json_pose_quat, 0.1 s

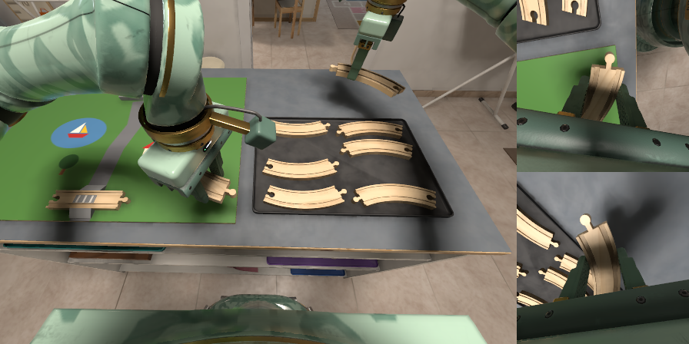R 675 -236 936, 0 1 -100, 89 -46 -1, 40. L 350 79 937, 0 0 -100, -92 38 0, 39. Base. Camera 199 -4 1216, 53 1 -85, 1 -100 0
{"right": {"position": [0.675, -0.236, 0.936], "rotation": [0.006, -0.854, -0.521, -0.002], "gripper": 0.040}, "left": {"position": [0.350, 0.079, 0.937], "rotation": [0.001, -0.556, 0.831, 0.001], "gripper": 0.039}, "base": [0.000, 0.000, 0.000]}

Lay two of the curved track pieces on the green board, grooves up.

{"right": {"position": [0.676, -0.232, 0.936], "rotation": [0.004, -0.853, -0.521, 0.001], "gripper": 0.000}, "left": {"position": [0.351, 0.081, 0.937], "rotation": [-0.001, -0.556, 0.831, -0.001], "gripper": 0.029}, "base": [0.008, 0.031, 0.031]}
